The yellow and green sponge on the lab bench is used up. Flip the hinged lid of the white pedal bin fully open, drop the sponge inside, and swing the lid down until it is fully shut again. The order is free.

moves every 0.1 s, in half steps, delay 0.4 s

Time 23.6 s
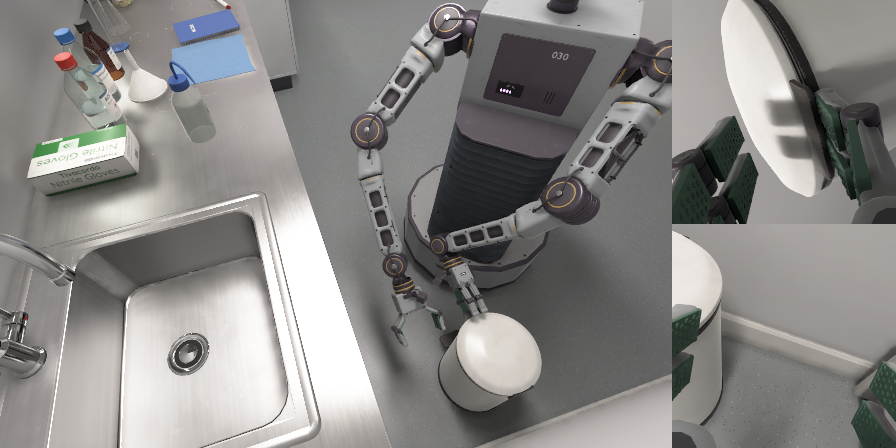C555 R548778337531553421407500463112e516689463 L596792362533535412488594532055e641695397

L458436550516500508540
L459430548517500506539
L468442537514500504500
L484468518
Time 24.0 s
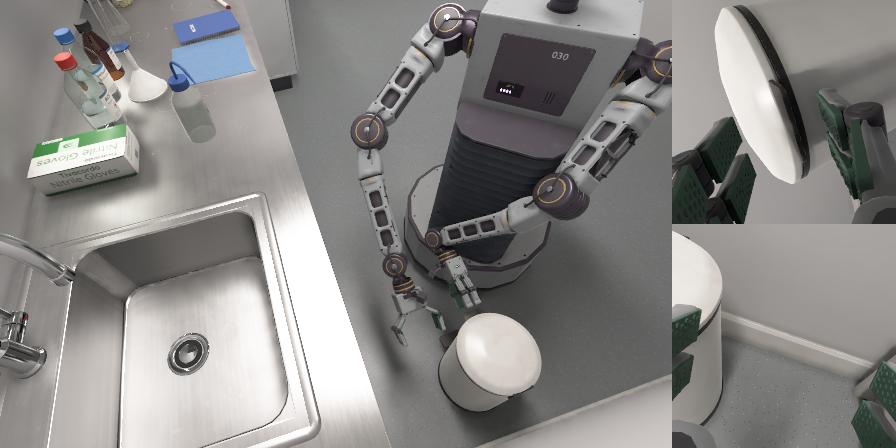C555 R548778337531553421407501463112e516689463 L592792371532536412488593534064e638698403

hold
hold
hold
hold
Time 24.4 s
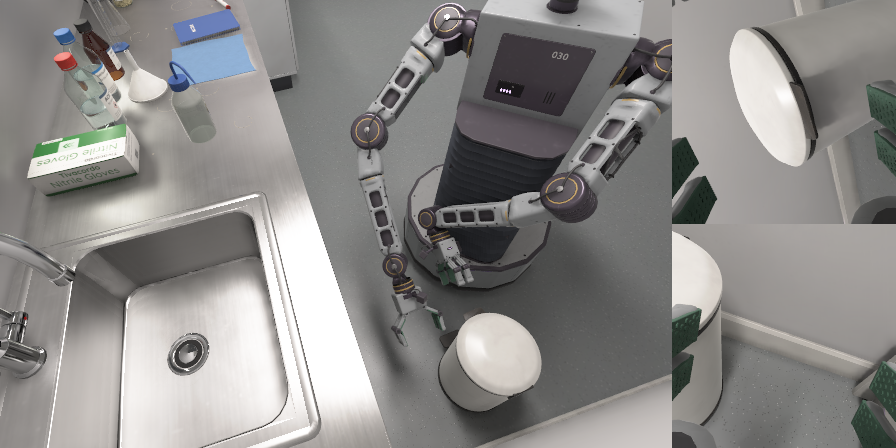C555 R548778337531553421407501463112e516689463 L584780380530547417484588544111e637689395

hold
hold
L501498498
hold
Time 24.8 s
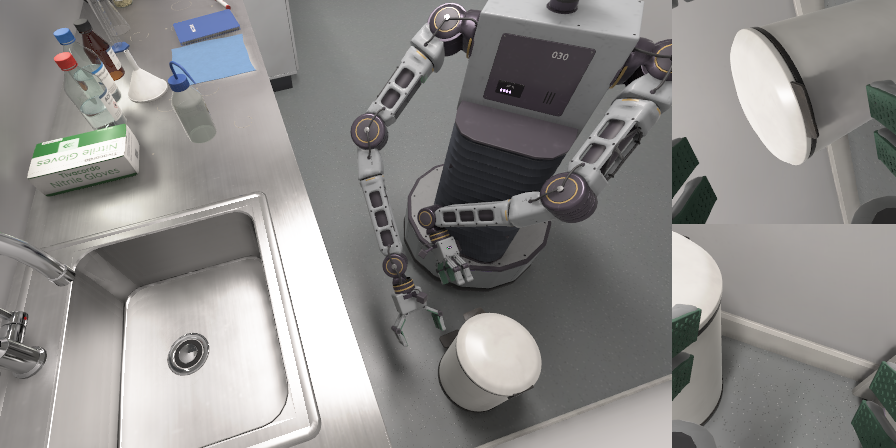C555 R548778337531553421407501463112e516689463 L584780380530547417484588544111e637689395

hold
hold
hold
hold
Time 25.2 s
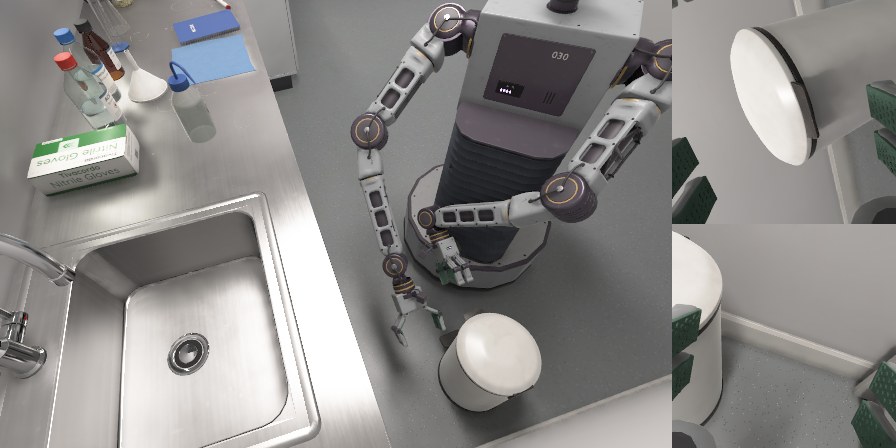C555 R548778337531553421407501463112e516689463 L584780380530547417484588544111e636689395

hold
hold
hold
hold
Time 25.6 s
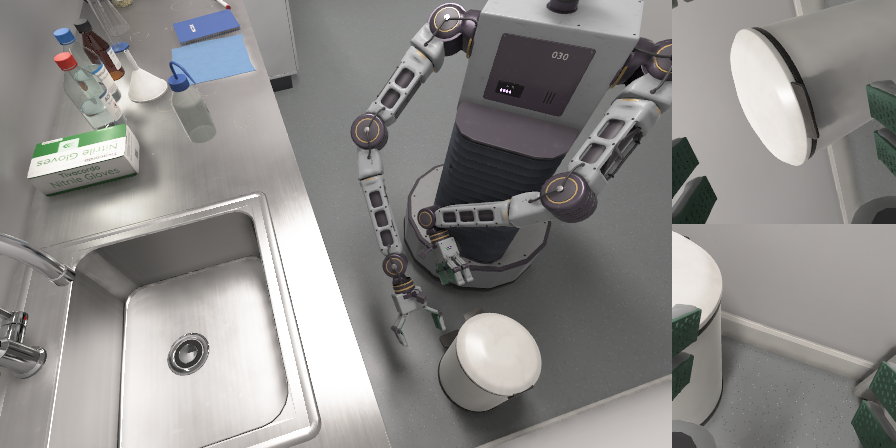C555 R548778337531553421407501463112e516689463 L584780380530547417484588544111e636689395

hold
hold
hold
hold
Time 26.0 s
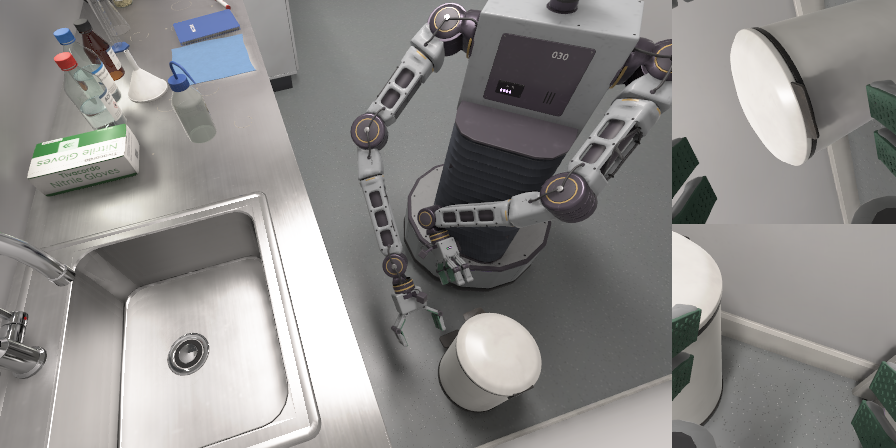C555 R548778337531553421407501463112e516689463 L584780380530547417484588544111e636689395

hold
hold
hold
hold
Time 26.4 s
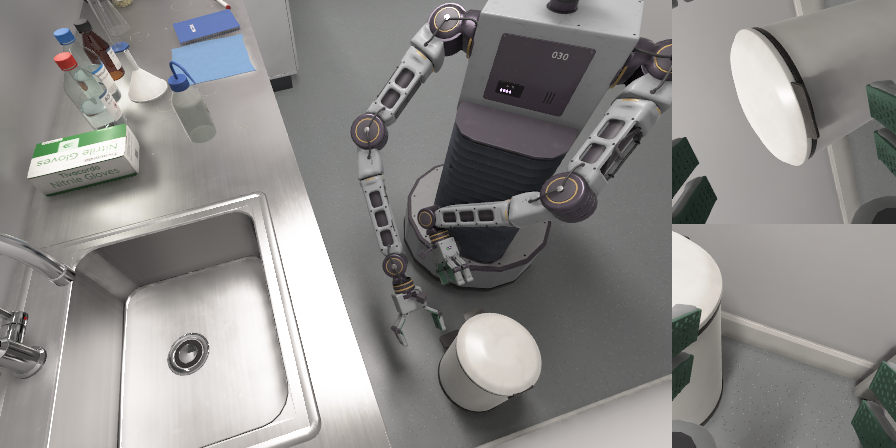C555 R548778337531553421407501463112e516689463 L584780380530547417484588544111e636689395

hold
hold
hold
hold
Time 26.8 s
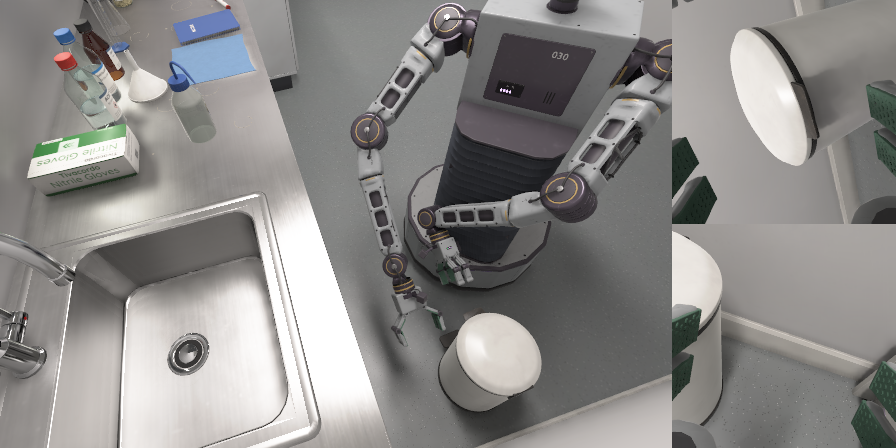C555 R548778337531553421407501463112e516689463 L584780380530547417484588544111e636689395

done
